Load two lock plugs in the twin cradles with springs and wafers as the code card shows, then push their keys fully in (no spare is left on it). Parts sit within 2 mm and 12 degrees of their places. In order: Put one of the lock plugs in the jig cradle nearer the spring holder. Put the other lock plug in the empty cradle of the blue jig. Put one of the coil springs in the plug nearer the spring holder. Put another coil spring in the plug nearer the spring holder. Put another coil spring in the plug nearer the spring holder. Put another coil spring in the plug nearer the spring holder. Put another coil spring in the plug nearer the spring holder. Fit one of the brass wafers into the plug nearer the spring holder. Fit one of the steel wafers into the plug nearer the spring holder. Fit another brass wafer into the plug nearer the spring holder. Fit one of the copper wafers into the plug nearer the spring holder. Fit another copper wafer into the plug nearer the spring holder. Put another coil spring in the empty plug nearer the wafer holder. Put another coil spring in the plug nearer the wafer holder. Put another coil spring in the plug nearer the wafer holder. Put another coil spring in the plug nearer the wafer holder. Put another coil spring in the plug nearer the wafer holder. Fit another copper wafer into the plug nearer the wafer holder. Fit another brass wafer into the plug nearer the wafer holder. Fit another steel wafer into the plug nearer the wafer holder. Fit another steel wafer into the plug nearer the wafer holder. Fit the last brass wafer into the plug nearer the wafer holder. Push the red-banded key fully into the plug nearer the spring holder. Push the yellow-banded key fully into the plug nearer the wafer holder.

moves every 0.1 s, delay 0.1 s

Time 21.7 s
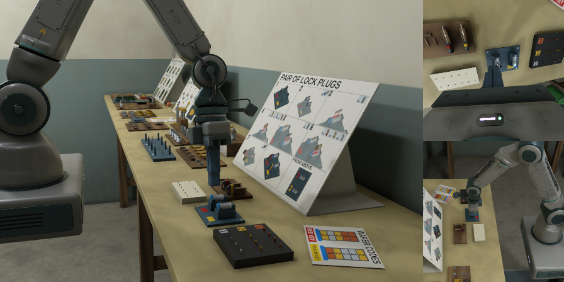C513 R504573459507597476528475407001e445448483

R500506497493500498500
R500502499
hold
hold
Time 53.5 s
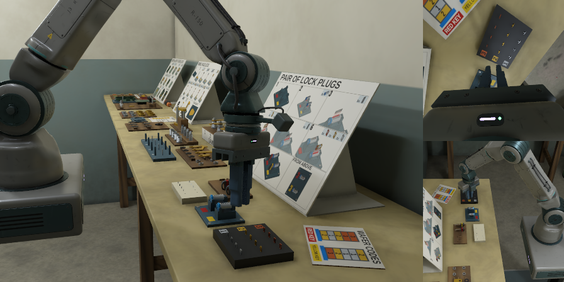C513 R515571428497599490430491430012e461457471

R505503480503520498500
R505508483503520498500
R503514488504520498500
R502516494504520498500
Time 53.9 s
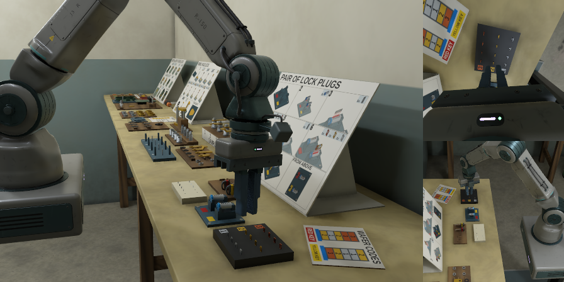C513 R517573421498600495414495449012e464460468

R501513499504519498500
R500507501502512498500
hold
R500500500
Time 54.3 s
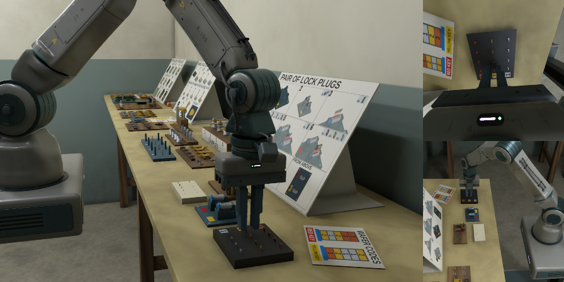C513 R518578420500600500404500471012e467463465

R500500500500500500500
R500500500
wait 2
R500502500
R499505500
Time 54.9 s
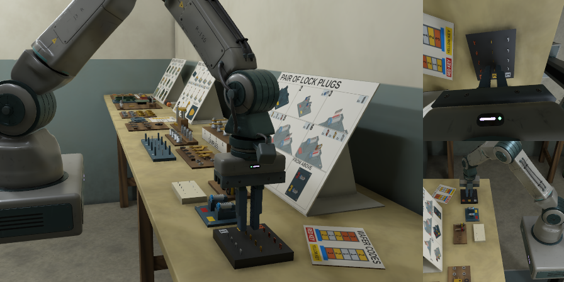C513 R518578420500600500404500472012e467463465

R499506500
R499505500
R500503500
hold
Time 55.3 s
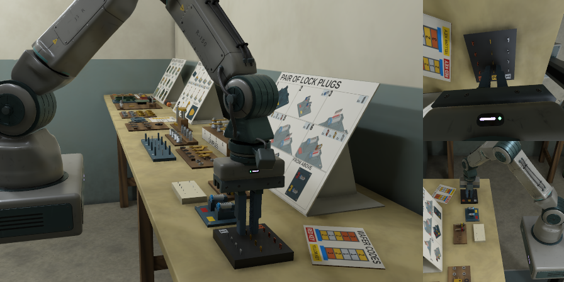C513 R517580420500600500404500471012e468464465

R500500500
hold
hold
R500500500500500500488
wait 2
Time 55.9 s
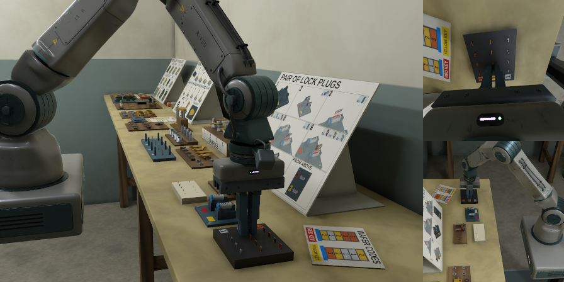C513 R517580420500600500404500471001e468464465

hold
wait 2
R500496500
R500491500
R499482502
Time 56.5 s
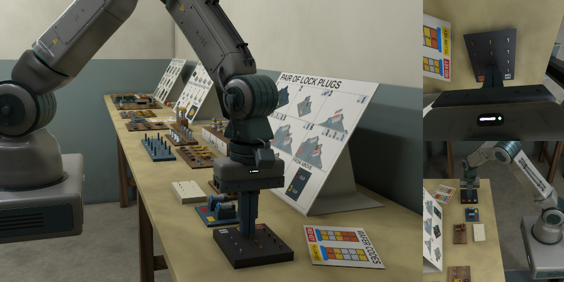C513 R517579420500600500404500471000e467463465

R497478507
R492481520
R487488534
R483495545500499500500
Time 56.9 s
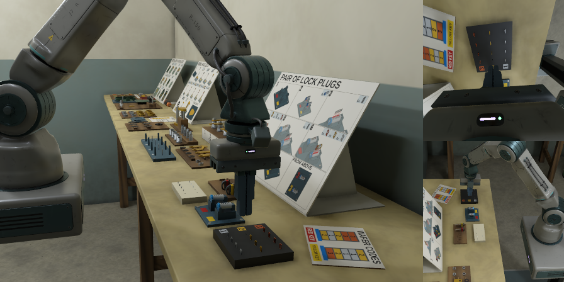C513 R515572425500600500404500472000e463459467

R481498549
R481500549
R483500545500500501500
R486500538
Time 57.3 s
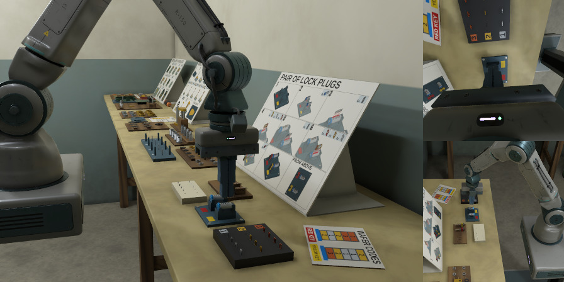C513 R508571444501600500404501471000e454453476

R489502529
R493504518
R496506509
R499505503
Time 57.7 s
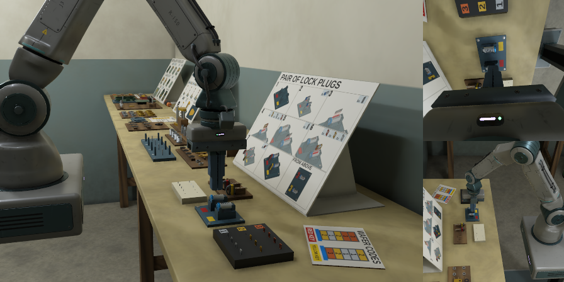C513 R504572454500600500404500471000e449450481

hold
hold
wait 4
R500501500
R500503500
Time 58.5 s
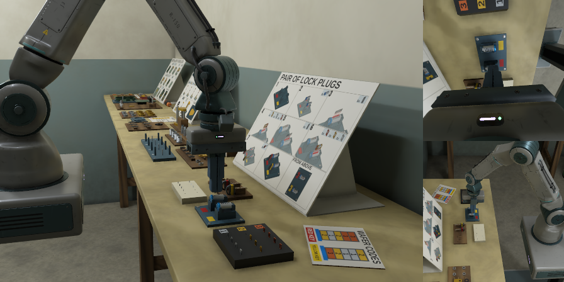C513 R504573455500600500404500471000e449451481

R500504500
R500503500
R499502500
hold
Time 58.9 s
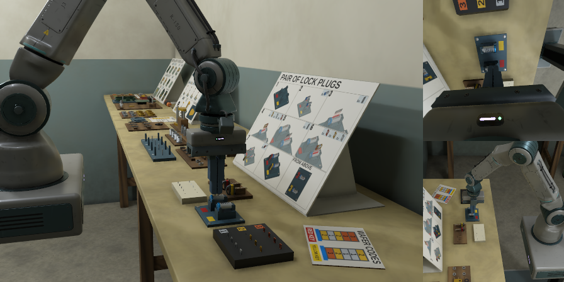C513 R504574455500600500404500471000e450451481

R498502499
hold
hold
R501502499
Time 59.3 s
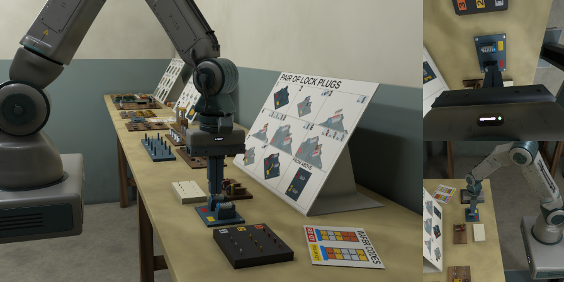C513 R503575455500600500404500471000e450451481

hold
R501501499
R500501500
R500502500
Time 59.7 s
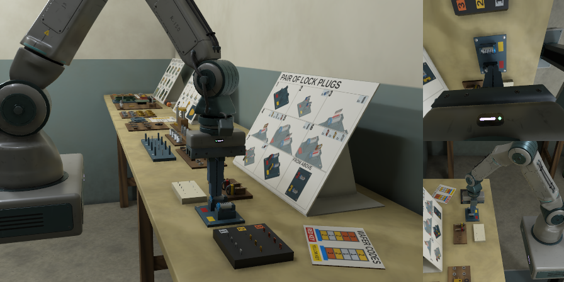C513 R504575454500600500404500471000e451451481

hold
hold
hold
R500500500500500500512
